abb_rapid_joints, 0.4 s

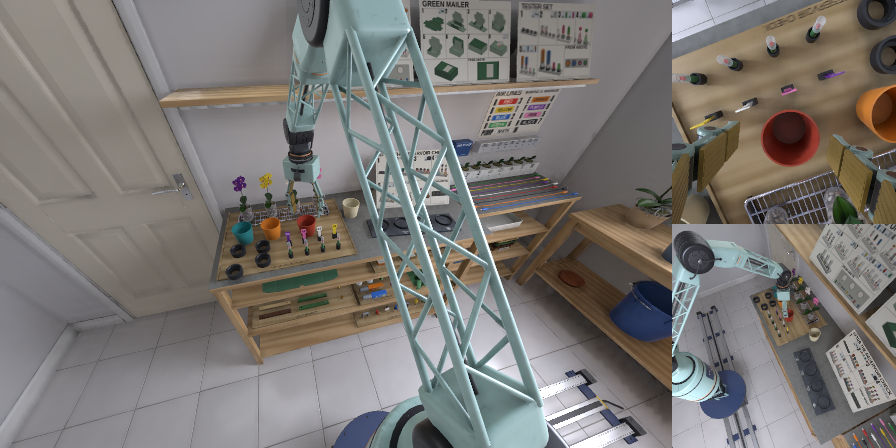R joints -9 42 92 0 46 37, 856 125 156, 0 0 -100, 47 88 0, 106. Torso joints 155. Camera 61 189 744, 74 -18 -65, -24 -97 0
MoveAbsJ [-8.6,41.8,92.3,0.1,45.8,36.5], vmax, fine, tool0;
g_MoveTo 106.2;
Set_torso [155.1];

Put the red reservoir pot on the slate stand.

MoveAbsJ [-8.8,45.5,90.7,0.0,43.6,36.7], vmax, fine, tool0;
